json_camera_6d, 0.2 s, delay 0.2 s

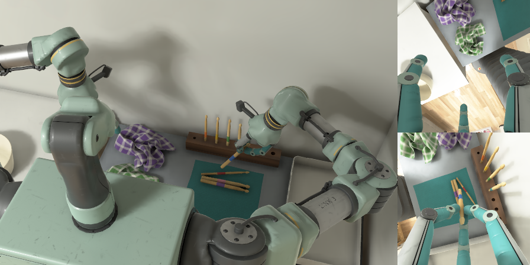R 132 44 1333, -39 48 78, 83 -18 52, 5, tips 0 -17 146, 7 4 146, -6 3 146. L -283 -23 1186, 0 65 76, 97 18 -15, 142, tips 0 82 147, 71 -41 147, -71 -41 147. Camera 1205, 0 -65 -76
{"right": {"position": [0.132, 0.044, 1.333], "rotation": [-0.397, -0.856, 0.330, 0.831, -0.184, 0.525], "gripper": 0.005, "thumb": [0.000, -0.017, 0.146], "index": [0.007, 0.004, 0.146], "middle": [-0.006, 0.003, 0.146]}, "left": {"position": [-0.283, -0.023, 1.186], "rotation": [0.235, -0.737, 0.633, 0.972, 0.181, -0.150], "gripper": 0.142, "thumb": [0.000, 0.082, 0.147], "index": [0.071, -0.041, 0.147], "middle": [-0.071, -0.041, 0.147]}}

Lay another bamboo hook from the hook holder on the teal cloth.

{"right": {"position": [0.128, 0.071, 1.336], "rotation": [-0.157, -0.888, 0.432, 0.825, 0.123, 0.552], "gripper": 0.000, "thumb": [0.000, -0.011, 0.144], "index": [0.004, -0.001, 0.144], "middle": [-0.003, 0.000, 0.144]}, "left": {"position": [-0.283, -0.023, 1.186], "rotation": [0.235, -0.738, 0.633, 0.972, 0.180, -0.150], "gripper": 0.142, "thumb": [0.000, 0.082, 0.147], "index": [0.071, -0.041, 0.147], "middle": [-0.071, -0.041, 0.147]}}
